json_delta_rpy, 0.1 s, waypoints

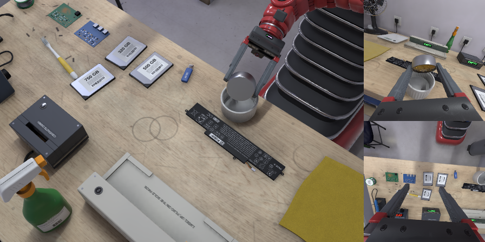R 609 -372 266, 0 0 -100, 0 100 0, 80. L 604 4 89, 96 17 -21, 24 -91 33, 62. Camera 1087 307 862, -36 -38 -85, -66 75 -6

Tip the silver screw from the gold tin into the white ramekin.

{"right": {"position": {"x": -0.3, "y": -0.3, "z": 0.1}, "rotation": {"roll": -0.1, "pitch": -0.1, "yaw": 0.0}}, "left": {"position": {"x": 0.4, "y": 0.1, "z": 0.8}, "rotation": {"roll": -0.8, "pitch": 0.0, "yaw": -0.2}, "grip": 0.58}}
